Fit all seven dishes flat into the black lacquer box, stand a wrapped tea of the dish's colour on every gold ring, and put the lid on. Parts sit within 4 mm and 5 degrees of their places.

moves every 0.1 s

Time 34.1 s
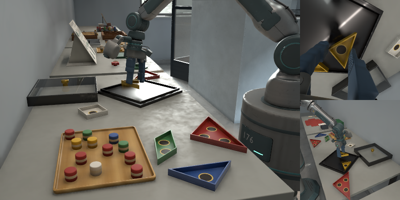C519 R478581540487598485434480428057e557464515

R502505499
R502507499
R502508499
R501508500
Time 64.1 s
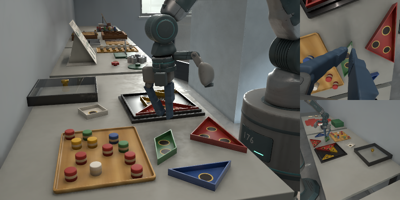C519 R514578439510599500596490474009e573448465

R499500444497464498500
R500500461498475499500
R500501479499486499500
R500506492499494500500
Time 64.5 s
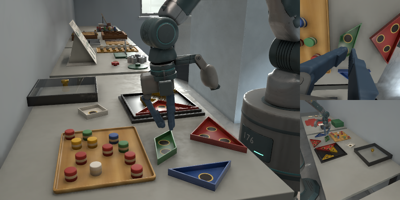C519 R514579424512599502599488506009e570452456

R500509499
R500506501
hold
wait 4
R501500502
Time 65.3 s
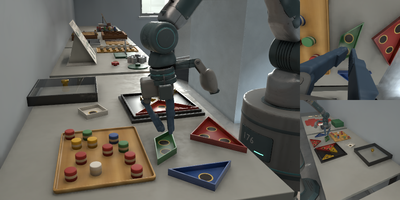C519 R513582424512599501599488507009e569453455

hold
hold
hold
R501505501
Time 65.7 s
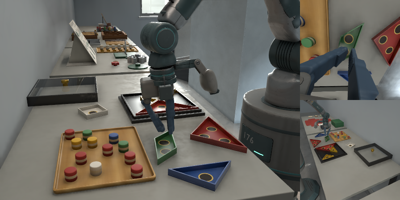C519 R513582424512599501599488507009e569453456

R501511501
R501517501
R501519501
R501518501
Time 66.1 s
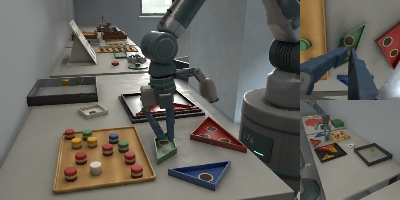C519 R514589425512599501599488507009e565456454

R500513501
R501507501
R501503500500500500513
hold
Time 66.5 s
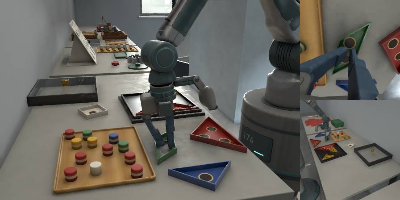C519 R514593425512599501599488507009e563458453

hold
hold
hold
hold
R501493501
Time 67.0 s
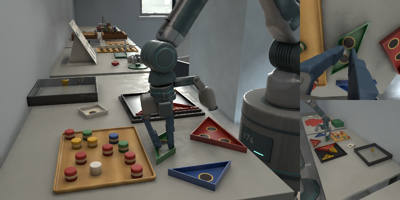C519 R513593425512599501599488507018e563458453

R501486501
R500473503
R499463506
R495465518500498500500
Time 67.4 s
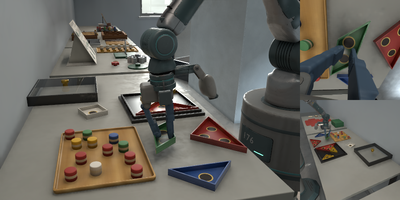C519 R513583426512599501599488507018e568453456

R491476532500497500500
R487488547500496500500
R484495556500496500500
R483499561500495500500
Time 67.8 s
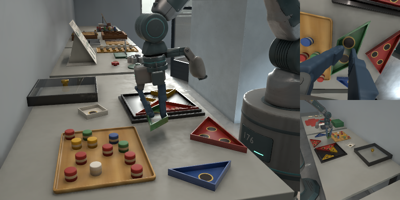C519 R507577444512599501599488512018e569451465

R482499561501495500500
R483499561501495500500
R483499561501495500500
R483499562501495500500
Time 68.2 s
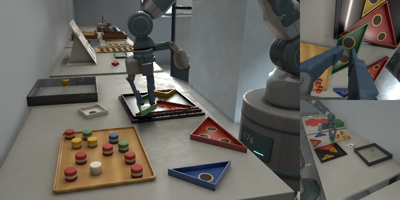C519 R500577466512599501597488519018e564452476

R482499560501495501500
R485499554501495501500
R488500545502496500500
R492504529
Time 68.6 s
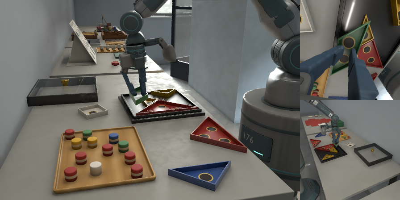C519 R492577492512599502596488526018e560455486

R496508514501499501500
R499510504
R501509500
R501506499
